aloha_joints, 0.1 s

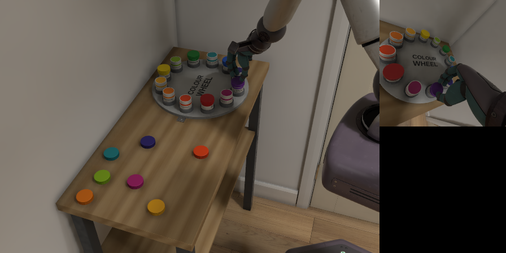R joints 16 42 -9 112 -20 -11 25, 528 -193 79, 0 0 -100, 91 -42 0, 22, tips 15 28 124, 24 65 126, 7 65 126, -10 40 66, -22 39 59. Torso joints 702. Base. Camera 11 785 848, 44 -60 -66, -83 -56 -4
[0.283, 0.735, -0.162, 1.947, -0.344, -0.195, 0.431, 0.23, 0.015, 0.028, 0.124, 0.024, 0.065, 0.126, 0.007, 0.065, 0.126, -0.010, 0.040, 0.066, -0.022, 0.039, 0.059, 0.702, 0.000, 0.000, 0.000]

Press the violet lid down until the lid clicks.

[0.279, 0.739, -0.164, 1.947, -0.341, -0.198, 0.431, 0.13, 0.015, 0.031, 0.124, 0.024, 0.059, 0.126, 0.007, 0.059, 0.126, -0.010, 0.040, 0.065, -0.021, 0.039, 0.059, 0.702, 0.000, 0.000, 0.000]
